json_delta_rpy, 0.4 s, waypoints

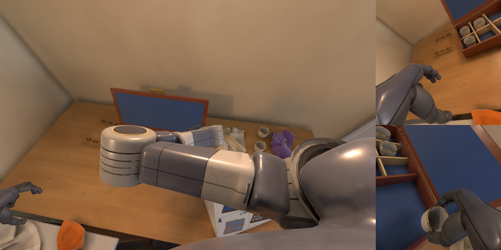R 437 -164 928, -1 0 -100, 99 11 -1, 49, tips 15 13 124, 24 78 125, 7 77 125, -10 42 56, -22 42 51. L 346 453 1002, 0 0 -100, -98 20 0, 72, tips 15 -3 124, 24 -90 126, 7 -91 125, -10 -40 66, -21 -39 59. Base. Head -19 53. Camera 102 -21 1554, 57 -20 -80, -32 -95 0

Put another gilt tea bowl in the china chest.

{"right": {"position": {"x": 38.8, "y": 74.5, "z": -3.1}, "rotation": {"roll": 0.2, "pitch": -0.3, "yaw": -3.5}, "grip": 0.36, "thumb": {"thumb_x": 0.6, "thumb_y": 15.0, "thumb_z": -1.9}, "index": {"index_x": -0.8, "index_y": -6.8, "index_z": -0.9}, "middle": {"middle_x": 0.0, "middle_y": -8.7, "middle_z": -2.0}, "ring": {"ring_x": -0.2, "ring_y": -0.6, "ring_z": 0.4}, "little": {"little_x": 0.6, "little_y": -0.8, "little_z": 0.4}}, "left": {"position": {"x": 0.2, "y": -0.2, "z": -0.3}, "thumb": {"thumb_x": 0.1, "thumb_y": -0.1, "thumb_z": 0.0}, "index": {"index_x": -0.1, "index_y": 0.7, "index_z": 0.0}, "middle": {"middle_x": -0.1, "middle_y": 0.3, "middle_z": 0.0}, "ring": {"ring_x": -0.1, "ring_y": 0.0, "ring_z": 0.0}, "little": {"little_x": 0.2, "little_y": 0.0, "little_z": 0.1}}, "base": {"forward": 0.0, "left": -0.1, "turn_left": 0.0}}
